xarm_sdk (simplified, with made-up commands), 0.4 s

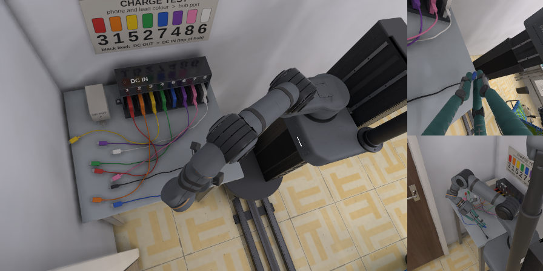R 382 43 87, -71 -41 -58, -49 -30 82, 15. Base. Camera 678 267 960, -27 -32 -91, -94 30 17
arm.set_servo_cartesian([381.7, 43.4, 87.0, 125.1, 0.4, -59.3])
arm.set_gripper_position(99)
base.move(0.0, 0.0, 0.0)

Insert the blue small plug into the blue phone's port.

arm.set_servo_cartesian([417.0, -10.8, 87.1, 125.0, 0.2, -41.9])
arm.set_gripper_position(0)
base.move(0.0, -0.2, 0.0)
